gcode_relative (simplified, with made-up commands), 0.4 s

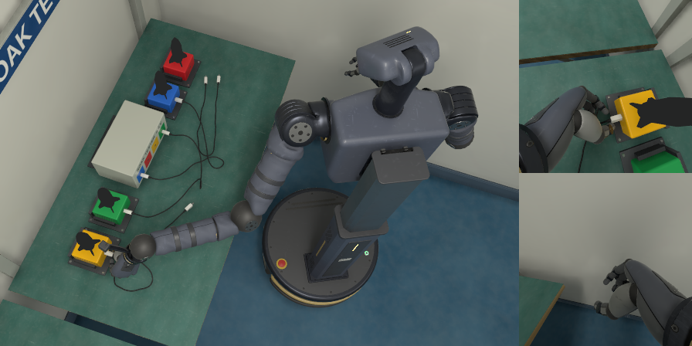R 452 -78 143, 32 56 -76, 87 -50 -1, 23, tips 15 21 125, 15 73 125, 6 44 74, -10 40 66, -21 40 59. L -125 797 67, 60 35 -72, 80 -35 49, 10, tips 16 -31 124, 15 -66 125, 7 -44 64, -10 -43 57, -22 -41 52. Base. Camera -564 477 1635, 39 -10 -91, -14 -99 5

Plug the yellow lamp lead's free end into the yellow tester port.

T2 G91 G1 X5.2 Y-42.2 Z10.2 A1.5 B1.8 C-21.0 S22.6
T2 M100 (thumb) -1.1 1.0 0.2
T2 M100 (index) -0.4 1.8 0.2
T2 M100 (middle) 0.0 0.4 6.2
T2 M100 (ring) 0.6 2.0 4.1
T2 M100 (little) 0.1 0.8 4.0
